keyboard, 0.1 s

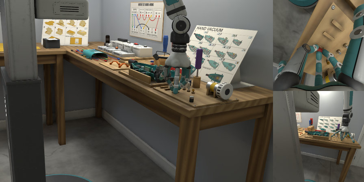R 175 297 1132, 0 100 0, 99 0 16, 10, tips 0 -13 148, 112 -36 129, 11 15 147, -3 7 141, -111 -36 130. Base. Camera 1179, 1 27 96, 100 -4 0

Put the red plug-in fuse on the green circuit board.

> r2 x10
